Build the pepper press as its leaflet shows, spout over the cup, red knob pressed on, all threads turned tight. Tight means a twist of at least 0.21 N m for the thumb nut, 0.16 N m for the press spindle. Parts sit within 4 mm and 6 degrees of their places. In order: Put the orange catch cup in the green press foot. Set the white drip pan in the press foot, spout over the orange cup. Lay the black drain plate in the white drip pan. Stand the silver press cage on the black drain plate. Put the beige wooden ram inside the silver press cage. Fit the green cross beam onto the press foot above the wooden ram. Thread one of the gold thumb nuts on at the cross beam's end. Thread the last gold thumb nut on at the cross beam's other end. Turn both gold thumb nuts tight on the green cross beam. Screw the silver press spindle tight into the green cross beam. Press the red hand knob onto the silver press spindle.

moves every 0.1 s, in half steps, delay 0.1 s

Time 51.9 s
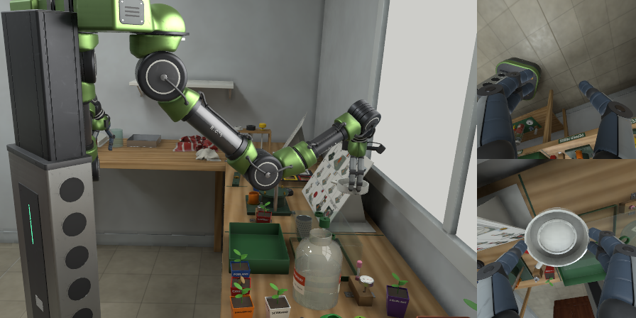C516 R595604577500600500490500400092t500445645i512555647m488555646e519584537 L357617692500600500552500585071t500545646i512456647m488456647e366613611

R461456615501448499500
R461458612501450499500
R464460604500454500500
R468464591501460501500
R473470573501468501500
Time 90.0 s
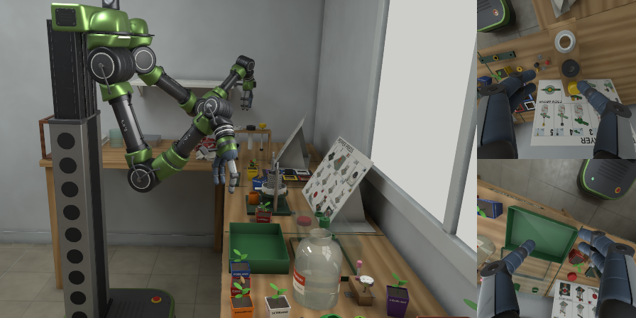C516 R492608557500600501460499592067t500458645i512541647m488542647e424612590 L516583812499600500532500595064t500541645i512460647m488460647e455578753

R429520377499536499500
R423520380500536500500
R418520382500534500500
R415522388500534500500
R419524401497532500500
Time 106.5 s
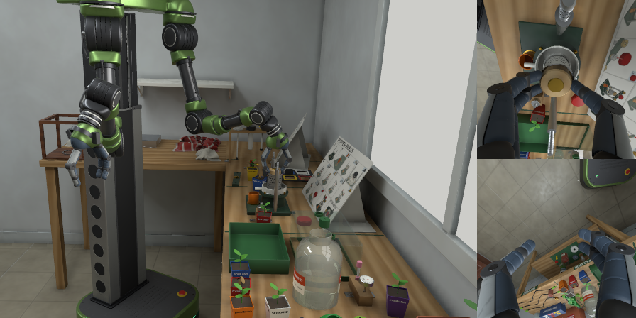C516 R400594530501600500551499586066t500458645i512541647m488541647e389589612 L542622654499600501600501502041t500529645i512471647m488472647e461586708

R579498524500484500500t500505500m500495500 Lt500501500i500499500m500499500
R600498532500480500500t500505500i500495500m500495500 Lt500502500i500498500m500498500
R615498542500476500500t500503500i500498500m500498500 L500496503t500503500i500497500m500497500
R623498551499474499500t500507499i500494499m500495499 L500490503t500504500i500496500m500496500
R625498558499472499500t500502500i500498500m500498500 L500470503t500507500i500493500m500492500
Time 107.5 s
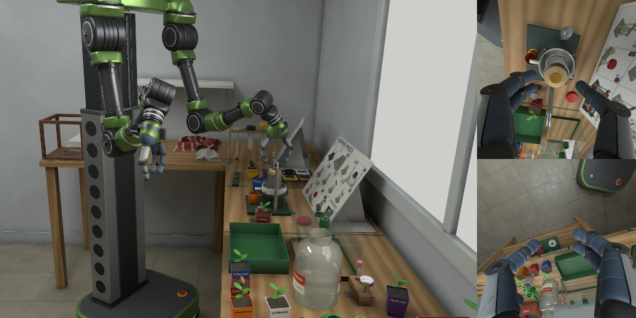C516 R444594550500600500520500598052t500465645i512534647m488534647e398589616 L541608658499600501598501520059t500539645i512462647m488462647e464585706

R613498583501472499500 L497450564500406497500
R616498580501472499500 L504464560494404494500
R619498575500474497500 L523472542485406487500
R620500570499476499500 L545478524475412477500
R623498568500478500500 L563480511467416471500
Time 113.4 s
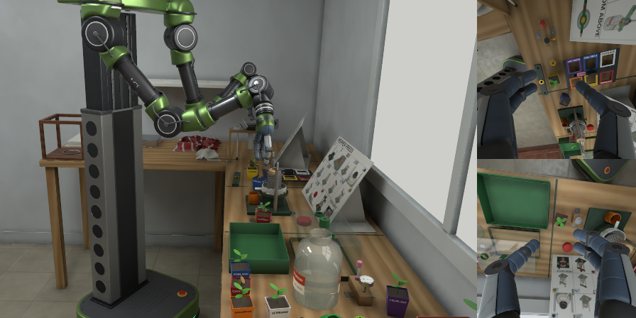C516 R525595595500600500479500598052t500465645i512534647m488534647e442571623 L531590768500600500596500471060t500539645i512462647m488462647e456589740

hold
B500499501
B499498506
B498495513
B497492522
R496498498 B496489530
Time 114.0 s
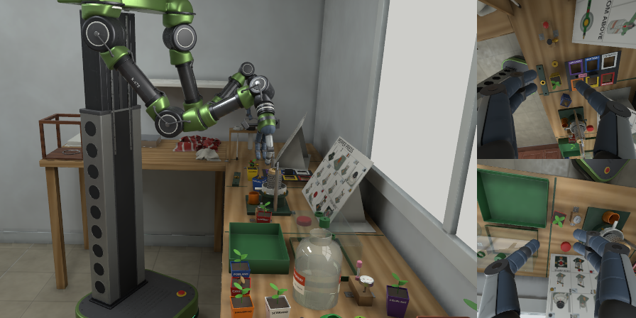C516 R527595599500600500476500597052t500465645i512534647m488534647e442571624 L526590772500600500597500474060t500539645i512462647m488462647e453589741

B495487537
B495485544
L497498500 B494482551
B493480558
B492478564
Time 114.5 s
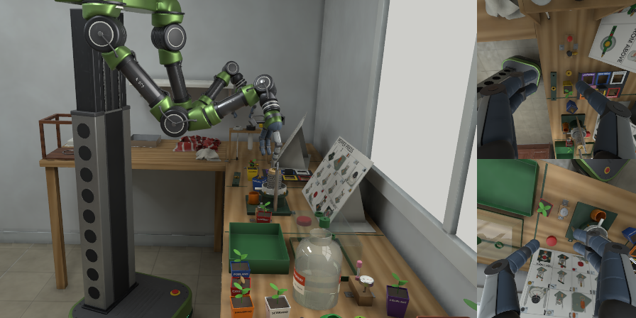C516 R534595617500600500459500591052t500465645i512534647m488534647e446571627 L504590787500600500600500491060t500539645i512462647m488462647e436589744

B492476569
B492474573
B492473577
B491472580
B491471583
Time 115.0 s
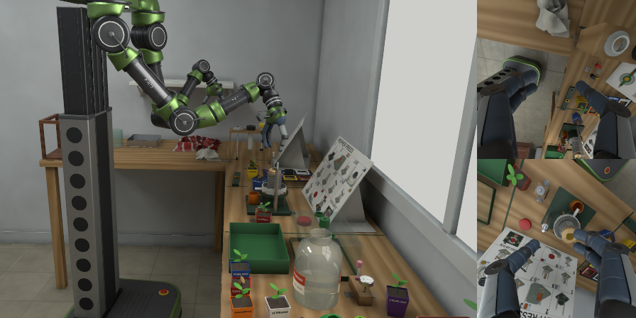C516 R538595647500600500436500577052t500465645i512534647m488534647e452571634 L463590803500600500598500519060t500539645i512462647m488462647e410589743

B491470584
B491470585
L499498496501500501500 B490470585
B490471585
B491471583
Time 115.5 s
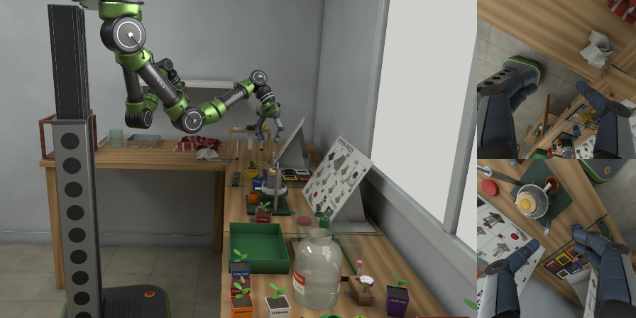C516 R533595682500600500415500553052t500465645i512534647m488534647e455571642 L413590807500600500588500548060t500539645i512462647m488462647e381589734

L499498499 B491472580
B491473577
B492475573
B493476568
B493478563
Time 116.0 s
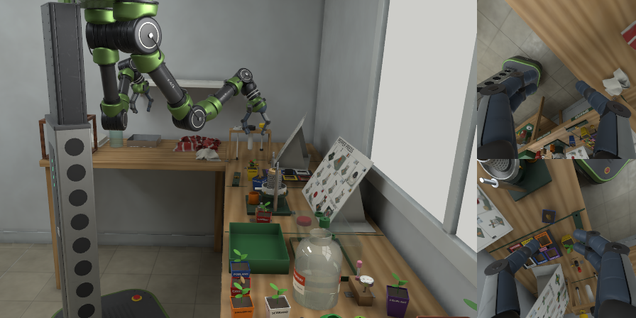C516 R520595711500600500404500528052t500465645i512534647m488534647e456571651 L370590797500600500571500571060t500539645i512462647m488462647e360589718

B493480558
B493482551
B494484544
B495487537
B497490530
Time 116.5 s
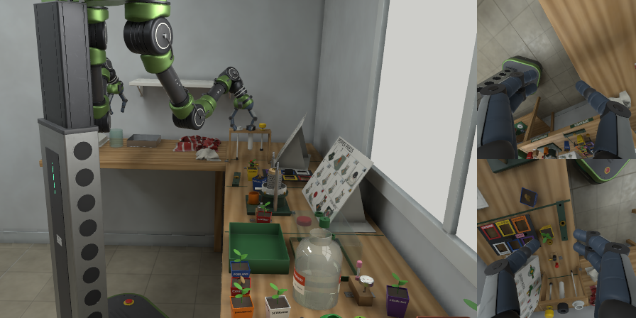C516 R507594726500600500400500510052t500465645i512534647m488534647e455571656 L343590784500600500557500582060t500539645i512462647m488462647e348589705

B497493522
B498496513
hold
hold
hold
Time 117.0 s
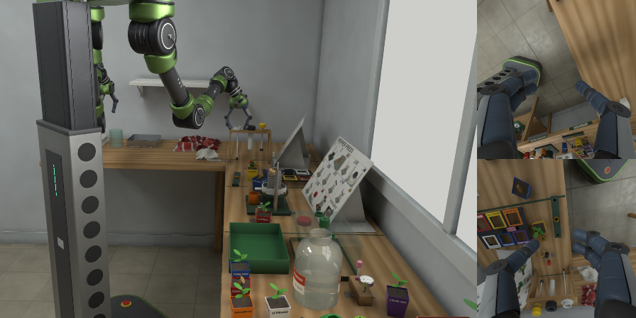C516 R503595730500600500400500505052t500465645i512534647m488534647e454571657 L338590781500600500553500585060t500539645i512462647m488462647e346589702

hold
hold
R500522494
R500550492
R502588490
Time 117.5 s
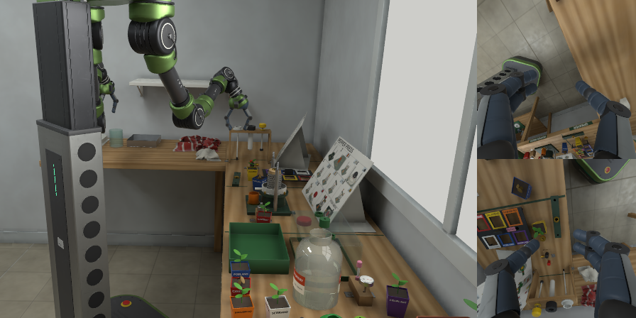C516 R503597730500600500400500505052t500465645i512534647m488534647e454572656 L338590781500600500553500585060t500539645i512462647m488462647e346589702

R503612489
R502630490
R502640490
R500644492
R499646493
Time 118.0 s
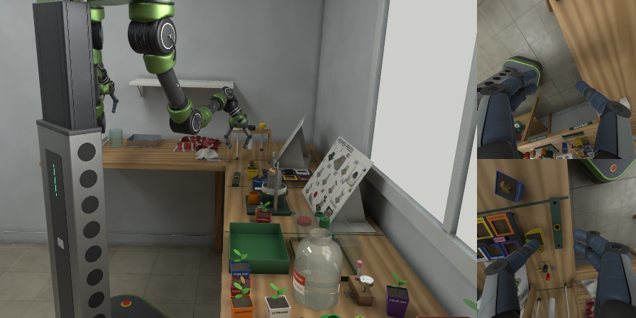C516 R504623729500600499400500505052t500465645i512534647m488534647e452576651 L338590781500600500553500585060t500539645i512462647m488462647e346589702

R499634496
R500620497
R500594497
R500572497
R499542496
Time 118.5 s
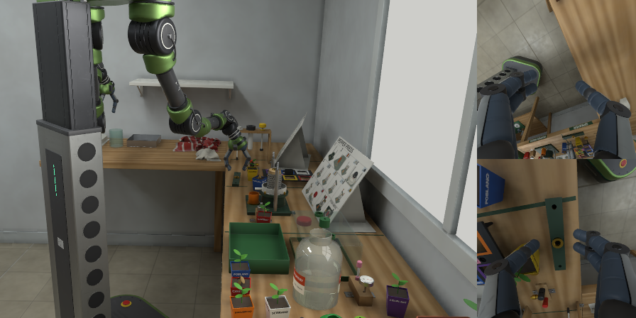C516 R504646729500600500400500505052t500465645i512534647m488534647e452576651 L338590781500600500553500585060t500539645i512462647m488462647e346589702

hold
hold
hold
hold
R501518499t500504500i500496500m500496500
R500538500t500505500i500495500m500495500
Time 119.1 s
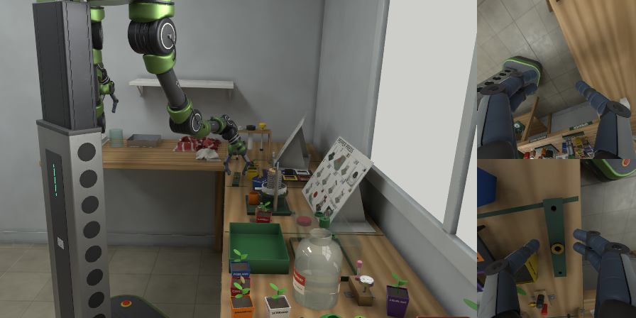C516 R503649728500600500400500505051t500465645i512534647m488534647e452575652 L338590781500600500553500585060t500539645i512462647m488462647e346589702

R500552500i500495500m500495500
R499550499t500504500i500495500m500495500
R500534497t500504500i500495500m500495500
R500518497501500499500t500504500i500495500m500495500
Rt500504500i500495500m500495500
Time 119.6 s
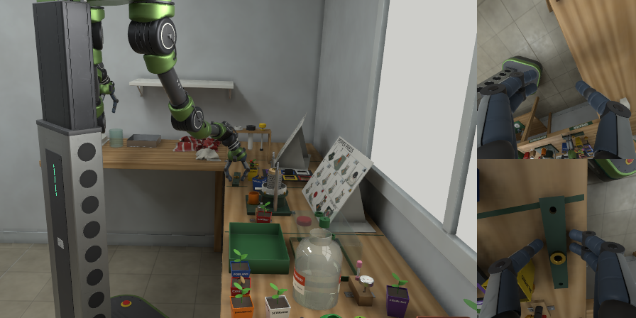C516 R503658729500600500400500505037t500472645i512526647m488526647e453573655 L338590781500600500553500585060t500539645i512462647m488462647e346589702

Rt500504500i500495500m500495500
Rt500504500i500495500m500495500
Rt500504501i500499500m500499500
Rt500504499i500497499m500496499
Rt500513495i500490496m500490496
Rt500520491i500483494m500483494
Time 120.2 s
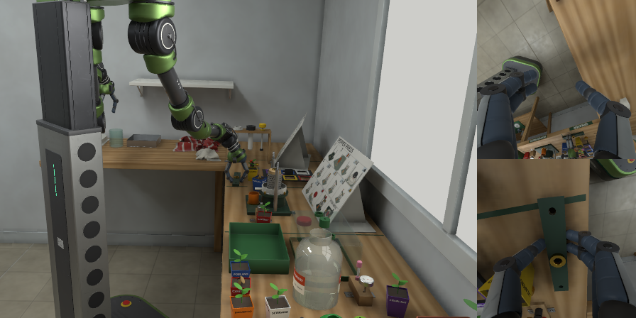C516 R504658729500600500400500505028t500476646i512522647m488522647e453573655 L338590781500600500553500585060t500539645i512462647m488462647e346589702

R500494497t500522490i500482493m500481493
R500474497t500521491
R500448497i500481494
R502414493t500520492m500481493
R505390487
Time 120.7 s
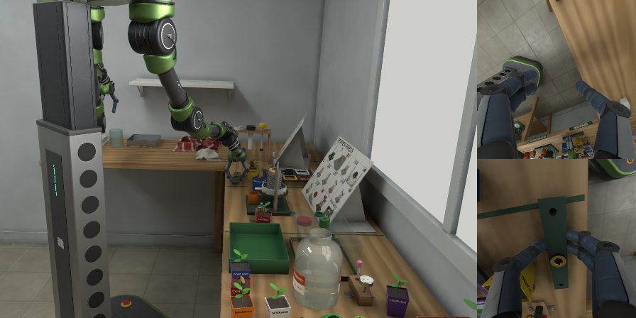C516 R504654729500600500400500505026t500478644i512521646m488521646e452575652 L338590781500600500553500585060t500539645i512462647m488462647e346589702

R509370478
R515366464501498501500
R521368447501496501500
R528378431503494500500
R537390415503494500500
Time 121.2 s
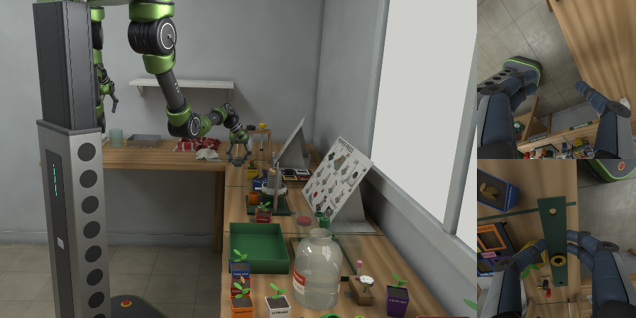C516 R506630723500600501400500504026t500478644i512521646m488521646e451580644 L338590781500600500553500585060t500539645i512462647m488462647e346589702

R542402402503494500500
R548416391
R549430384503494500500
R553438379
R554442377503496500500
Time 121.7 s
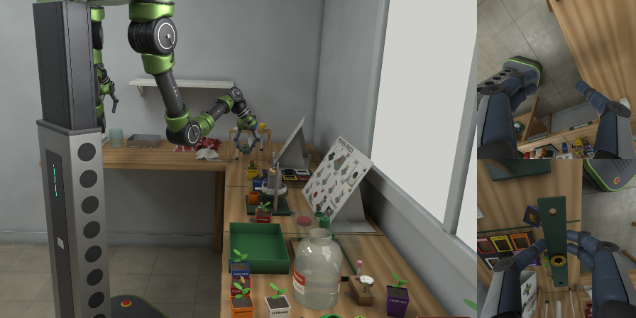C516 R515612703500600503400500500026t500478644i512521646m488521646e452585633 L338590781500600500553500585060t500539645i512462647m488462647e346589702

R554444377
R554446377503498500500
R554446377
R554446377503498500500
R555448375
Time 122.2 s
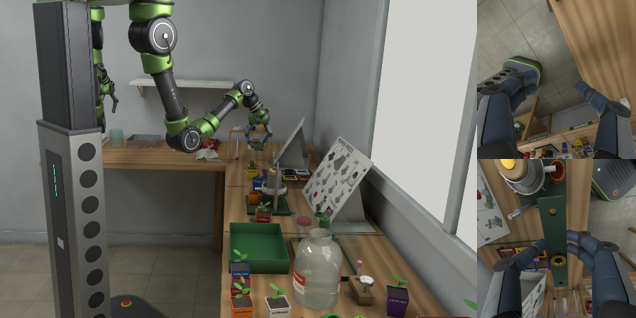C516 R526601679500600504400500499026t500478644i512521646m488521646e454587623 L338590781500600500553500585060t500539645i512462647m488462647e346589702

R555452375504500499500
R555462372
R554474374
R546504392
R536530416501500499500
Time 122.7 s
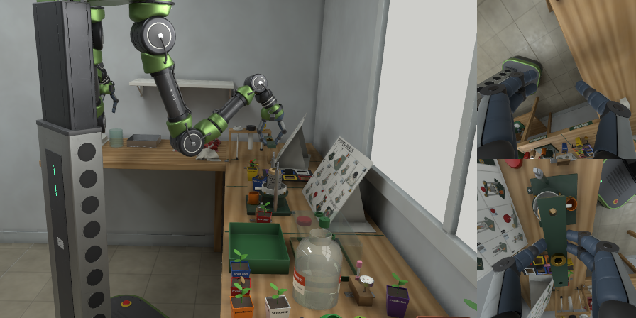C516 R538594654500600506400500498026t500478644i512521646m488521646e458587616 L338590781500600500553500585060t500539645i512462647m488462647e346589702

R519548448
R508550473
R502534490
hold
hold
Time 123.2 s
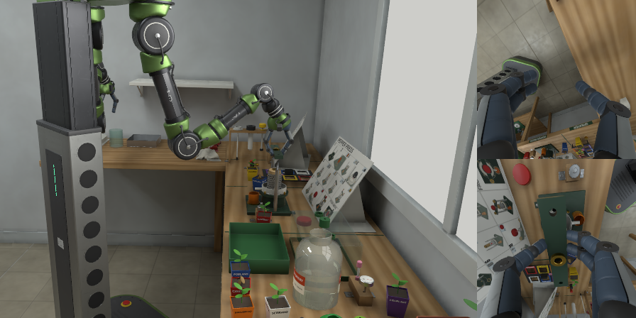C516 R542602646500600507400500498026t500478644i512521646m488521646e454588613 L338590781500600500553500585060t500539645i512462647m488462647e346589702

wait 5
R497496500
hold
hold
hold
R499506499504500504500
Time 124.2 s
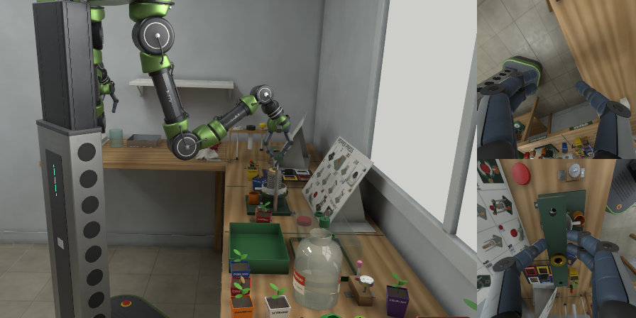C516 R542602646500600507400500498026t500478644i512521646m488521646e454588613 L338590781500600500553500585060t500539645i512462647m488462647e346589702

R499512499507500507500
R500516500507500507500
R499518499
R499526499
R497534497
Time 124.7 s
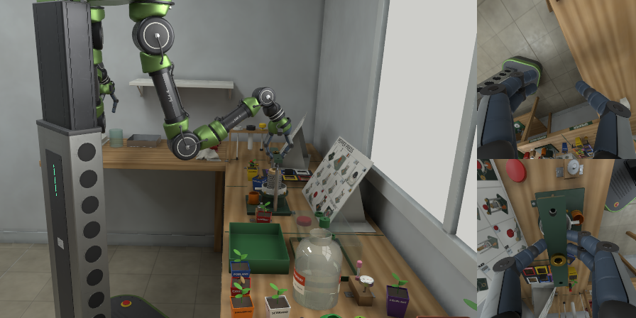C516 R542606646497599509400497498026t500478644i512521646m488521646e454589612 L338590781500600500553500585060t500539645i512462647m488462647e346589702

R499536499
R499532499
R499522499
hold
hold
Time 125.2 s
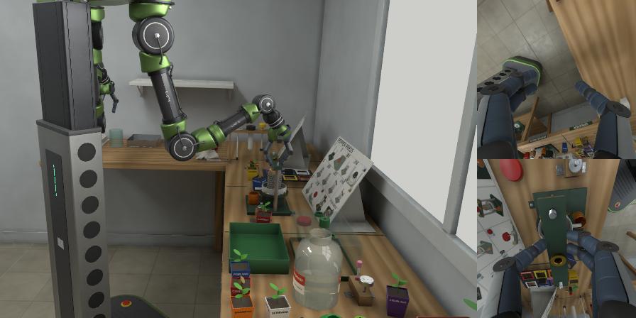C516 R541612646497599509400497498026t500478644i512521646m488521646e452589611 L338590781500600500553500585060t500539645i512462647m488462647e346589702

hold
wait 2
R499500499t500510497i500490497m500490497
R499502499t500501500i500499500m500499500
Rt500499500i500501500m500502500
Rt500498500i500503500m500503500
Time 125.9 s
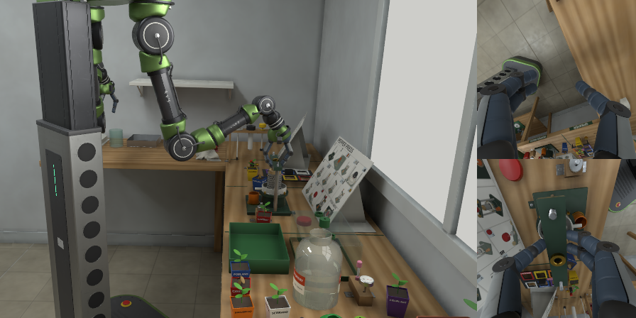C516 R541612646497599510400497498030t500476645i512523647m488523647e451589611 L338590781500600500553500585060t500539645i512462647m488462647e346589702

R500498497t500497500i500504500m500504500
R500492497t500492500i500509500m500509500
R500474497t500491501i500509500m500509500
R503458497t500494501
R524444499497506500500
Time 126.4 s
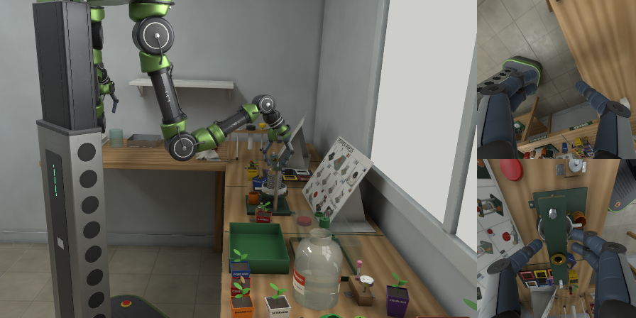C516 R542610646497599510400497498047t500467645i512532647m488532647e453589611 L338590781500600500553500585060t500539645i512462647m488462647e346589702

R549442502494512500500t500499500
R579452505493518501500
R602466508492522500500
R614480507492524500500
R614488507492524497500
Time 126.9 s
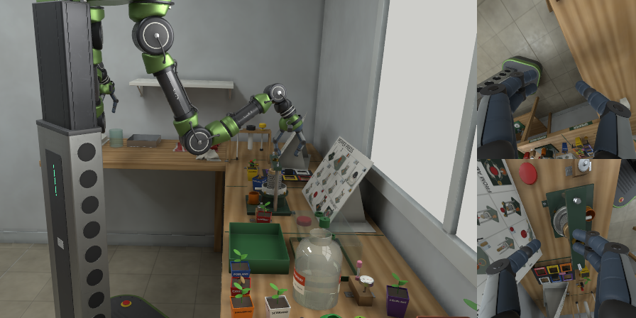C516 R557601648497600506401497510049t500466645i512533647m488533647e469583618 L338590781500600500553500585060t500539645i512462647m488462647e346589702

R602494505492522497500
R583496503493518496500
R566498503494514497500
R551498501497512497500
R531500501
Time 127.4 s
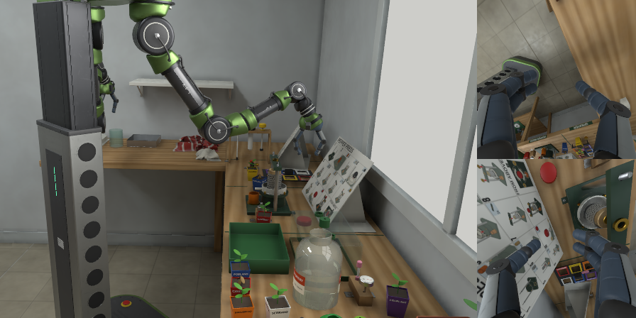C516 R574601649499600501403498523049t500466645i512533647m488533647e482574623 L338590781500600500553500585060t500539645i512462647m488462647e346589702

R516500499499504499500
hold
hold
hold
hold
B499496494
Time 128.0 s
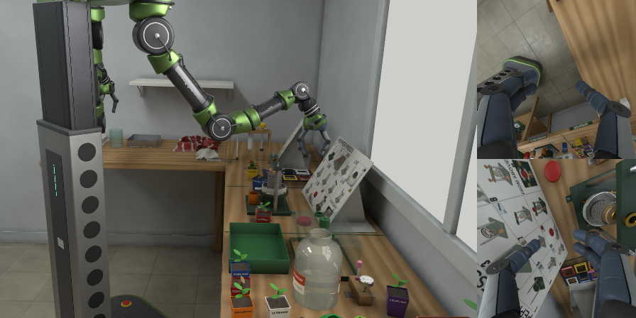C516 R576601649499600500403499524049t500466645i512533647m488533647e484573623 L338590781500600500553500585060t500539645i512462647m488462647e346589702

B497489484
B494480472
B491473460
B488466450
B486460441
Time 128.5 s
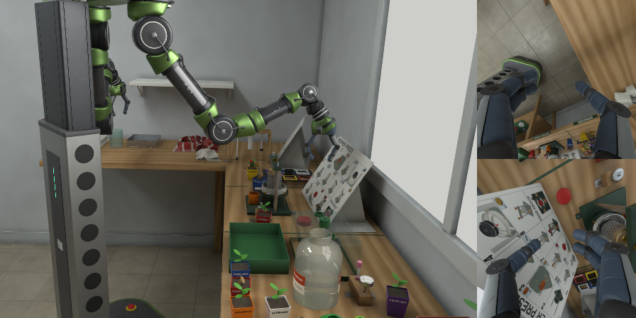C516 R583601616499600500406499535049t500466645i512533647m488533647e488573600 L361590774500600500563500578060t500539645i512462647m488462647e360589694

B484454434
B483451427
B481449423
B480448421
B480447420
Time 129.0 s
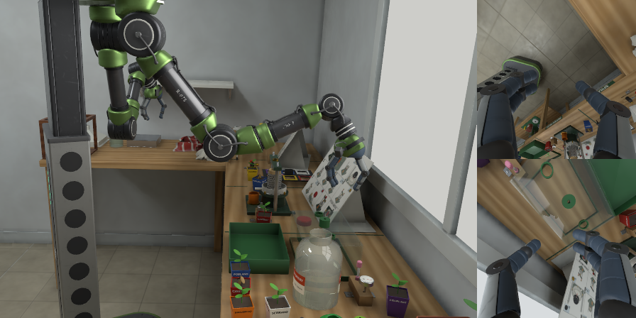C516 R583601535499600501419499559049t500466645i512533647m488533647e487573546 L412590748499600500581501558060t500539645i512462647m488462647e389589671

B481447421
B482449424
B483453430
B485457436
R497494506 B487462444
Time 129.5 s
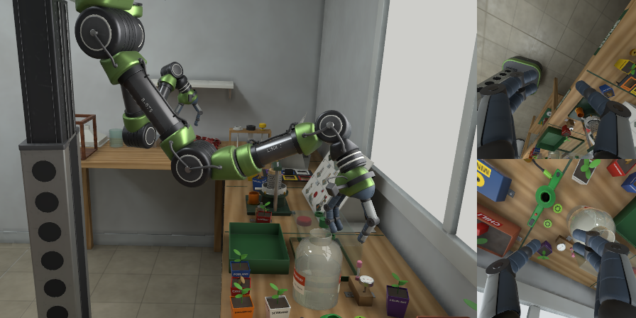C516 R561601457500600501438499579049t500466645i512533647m488533647e472573494 L453589707499600501594500535060t500539645i512462647m488462647e411589641

B489469453
B492476464
B495484475
B498492488
hold
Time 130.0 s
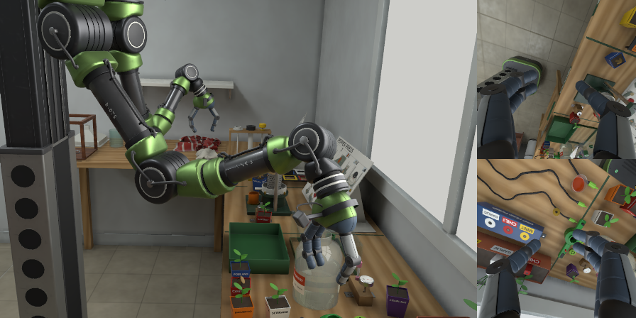C516 R545601425500600501448499585049t500466645i512533647m488533647e461573473 L467589687500600501597500523060t500539645i512462647m488462647e418589626

hold
hold
hold
hold
hold
